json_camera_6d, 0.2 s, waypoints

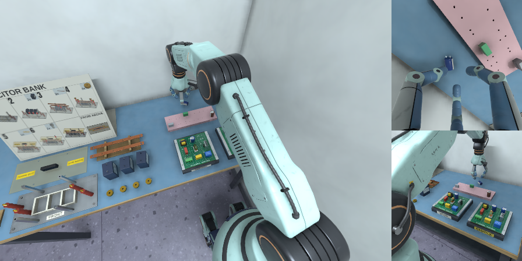R -74 -171 849, 0 54 84, -80 50 -32, 41, tips 0 -28 147, 25 15 146, -24 14 146. Base. Camera 1489, 0 -54 -84
{"arm": {"position": [-0.074, -0.171, 0.849], "rotation": [0.595, 0.675, -0.436, -0.804, 0.498, -0.324], "gripper": 0.041, "thumb": [0.000, -0.028, 0.147], "index": [0.025, 0.015, 0.146], "middle": [-0.024, 0.014, 0.146]}, "base": [0.000, 0.000, 0.000]}

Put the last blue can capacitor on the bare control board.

{"arm": {"position": [-0.079, -0.177, 0.873], "rotation": [0.636, 0.648, -0.419, -0.772, 0.533, -0.347], "gripper": 0.041, "thumb": [0.000, -0.029, 0.147], "index": [0.025, 0.015, 0.146], "middle": [-0.025, 0.014, 0.146]}, "base": [0.000, 0.000, 0.000]}
